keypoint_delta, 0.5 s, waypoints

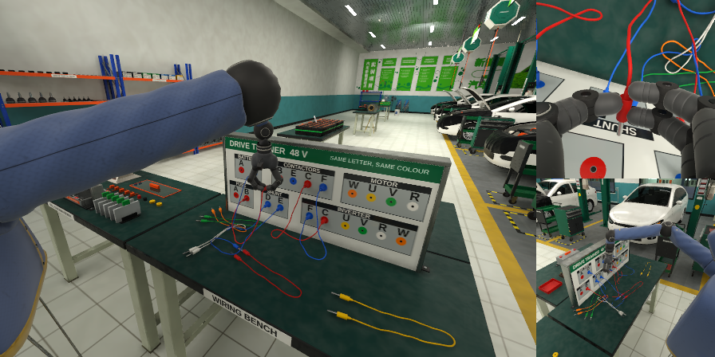R -6 404 969, 4 99 13, -96 0 29, 4, tips 0 -15 159, 15 12 159, -15 12 161. Base. Camera 642, 0 34 94, 100 -1 0

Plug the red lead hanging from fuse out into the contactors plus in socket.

R522480517498501499507501500t500515491i500490495m500485492 B500500500
